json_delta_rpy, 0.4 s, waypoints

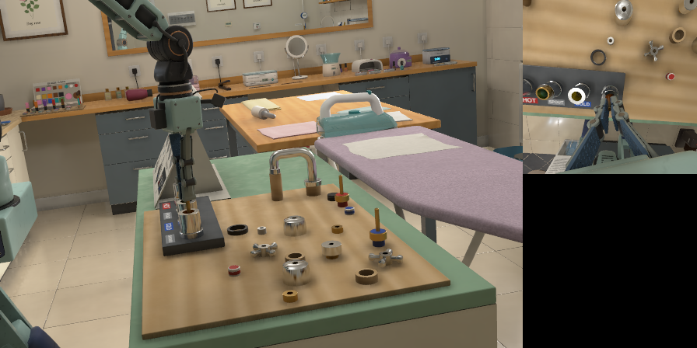R 411 17 127, -2 -1 -100, 33 -94 0, 7. Base. Camera 365 -1171 436, 16 96 -24, 98 -19 -10

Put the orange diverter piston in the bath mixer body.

{"arm": {"position": {"x": -0.4, "y": -0.7, "z": -2.7}, "rotation": {"roll": 0.0, "pitch": -0.1, "yaw": 0.0}, "grip": 0.00}, "base": {"forward": -0.1, "left": 0.2, "turn_left": 0.0}}
